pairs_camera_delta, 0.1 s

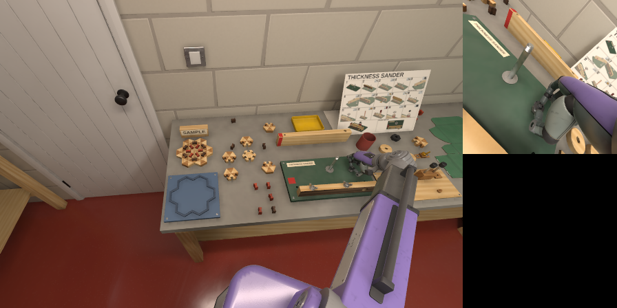R 539 68 951, 1 61 79, -25 -77 59, 0, tips 18 33 103, 19 62 103, 7 33 71, -8 28 64, -17 31 57. Base. Camera 831, 0 -61 -80

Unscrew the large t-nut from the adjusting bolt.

position x=-1 y=+0 z=+3 rotation rx=+0.0 ry=-17.4 rz=-22.0 grip=+1 thumb thumb_x=+0 thumb_y=+1 thumb_z=-1 index index_x=+1 index_y=-4 index_z=-1 middle middle_x=+0 middle_y=+0 middle_z=+1 ring ring_x=+0 ring_y=+0 ring_z=-1 little little_x=+1 little_y=+0 little_z=+1 | base forward=+0 left=+0 turn_left=+0.0
